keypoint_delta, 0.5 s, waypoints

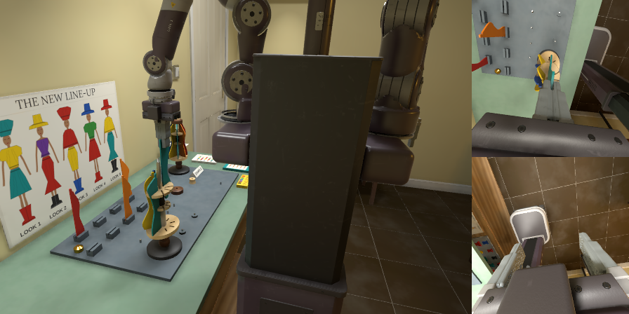R 533 271 907, 0 100 0, 96 0 -26, 94. L -205 259 796, 1 100 0, 95 -1 -30, 3. Base. Camera 621, 1 35 94, 100 -2 0

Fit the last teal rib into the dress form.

R500500500 L500568499495500502503500498
